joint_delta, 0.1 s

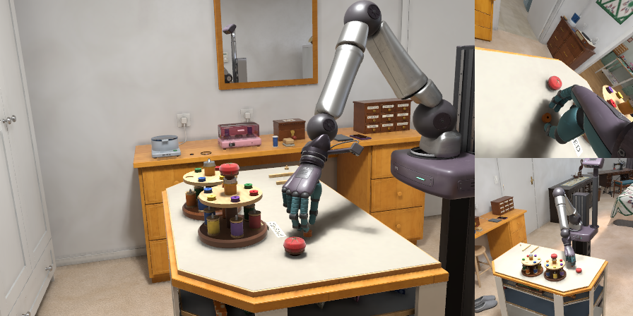R joints 15 36 34 113 7 4 -40, 513 174 44, 0 0 -100, 75 66 0, 32, tips 15 23 124, 24 70 125, 6 70 125, -10 40 66, -21 39 59. Torso joints 663. Base. Camera 852 1077 432, -19 -96 -23, -98 20 -5

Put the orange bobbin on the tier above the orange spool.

R496521495502495479496499t500500500i500500500m500500500r500500500l500500500 B500500500
